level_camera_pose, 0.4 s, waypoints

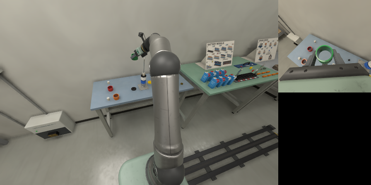R -36 306 745, -59 65 48, 63 0 78, 52. Base. Camera 1396, 0 69 72, 100 0 0
R491577436441565548563500578052 B500500500

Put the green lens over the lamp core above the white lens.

R508568442440564549564501577043
